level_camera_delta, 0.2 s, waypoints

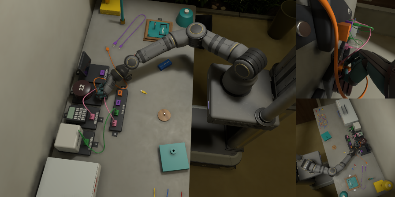R -199 1013 524, -83 56 -1, -11 -18 -98, 0, tips 9 31 89, 15 48 92, 5 38 53. Base. Camera 1047, 4 90 44, 100 -4 0

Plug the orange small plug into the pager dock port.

R500507500500499499500t509521487i506478483m500500499 B500500500
